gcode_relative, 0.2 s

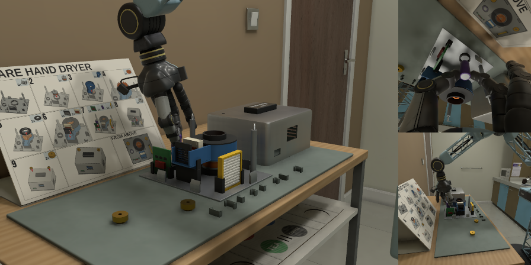R 786 19 97, -19 -18 -97, 68 -73 0, 18, tips 0 -21 174, 30 99 175, 0 21 177, -30 95 176. Camera 14 625 339, 73 -64 -24, -66 -75 -1

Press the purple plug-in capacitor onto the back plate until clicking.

G91 G1 X-0.5 Y0.6 Z-5.3 A-0.7 B-0.7 C0.0 S3.4
